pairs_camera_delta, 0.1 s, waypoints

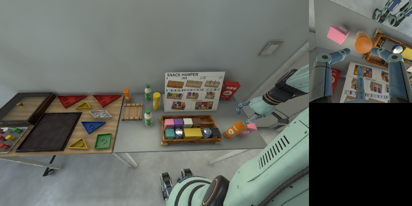R 498 81 568, -4 62 78, -99 -14 6, 57, tips 0 -37 147, 32 18 147, -32 18 146. Base. Camera 1490, 0 -63 -78

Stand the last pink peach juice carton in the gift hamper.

position x=+52 y=+11 z=+5 rotation rx=+0.0 ry=+3.0 rz=+1.4 grip=-1 thumb thumb_x=+0 thumb_y=+0 thumb_z=+0 index index_x=+0 index_y=+0 index_z=+0 middle middle_x=+0 middle_y=+0 middle_z=+0 | base forward=+0 left=+0 turn_left=+0.0
